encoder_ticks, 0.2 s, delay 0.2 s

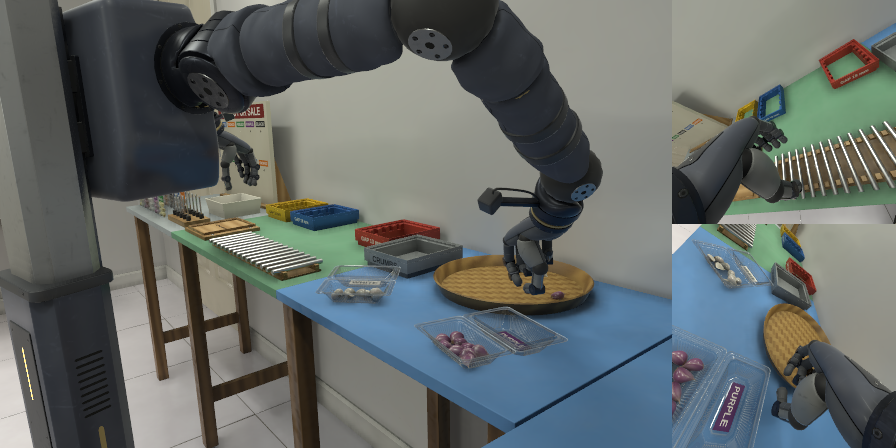R joints 42 97 -79 94 142 -37 -89, 373 -513 59, 4 -3 -100, 67 74 0, 9, tips 17 30 107, 18 64 108, 6 43 72, -10 40 65, -21 39 59. L joints 80 69 -88 142 45 -78 78, 420 220 185, 0 0 -100, -100 0 0, 60, tips 15 -10 124, 21 -84 125, 4 -84 125, -12 -85 122, -27 -87 109. Torso joints 698. Camera -387 -807 352, 73 65 -22, 66 -75 -5
2530,3154,1152,3112,3666,1623,1041,9,17,30,107,18,64,108,6,43,72,-10,40,65,-21,39,59,2955,2830,1042,3660,2565,1158,2931,60,15,-10,124,21,-84,125,4,-84,125,-12,-85,122,-27,-87,109,698

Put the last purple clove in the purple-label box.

2556,3011,1243,2986,3457,1633,1381,19,17,23,106,17,71,107,6,43,74,-10,41,65,-21,39,60,2955,2830,1042,3660,2565,1158,2931,60,15,-9,124,21,-85,125,4,-84,125,-12,-85,122,-27,-87,109,698
